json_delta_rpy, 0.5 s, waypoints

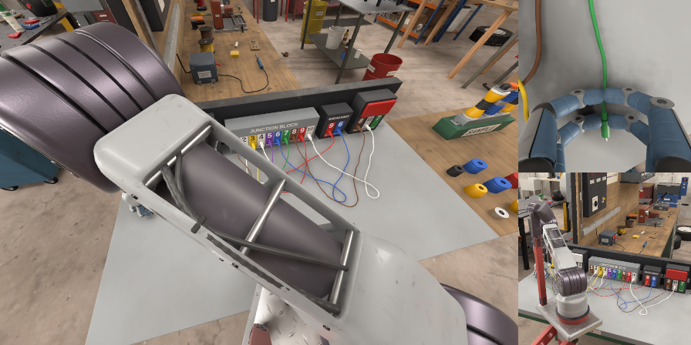R 393 652 -3, 0 1 -100, -96 29 0, 0, tips 18 -7 130, 18 5 130, -18 10 128, -18 -11 129. Base. Head 16 55. Camera 242 210 594, 55 16 -82, 28 -96 0

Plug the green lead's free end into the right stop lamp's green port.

{"arm": {"position": {"x": -7.6, "y": -38.3, "z": 24.0}, "rotation": {"roll": 0.1, "pitch": 0.0, "yaw": -0.5}, "thumb": {"thumb_x": 0.3, "thumb_y": 17.9, "thumb_z": -14.0}, "index": {"index_x": 0.0, "index_y": -27.2, "index_z": -23.1}, "middle": {"middle_x": 0.0, "middle_y": -25.8, "middle_z": -17.9}, "ring": {"ring_x": 0.0, "ring_y": 26.2, "ring_z": -19.1}}, "base": {"forward": 0.1, "left": 0.0, "turn_left": 0.0}}
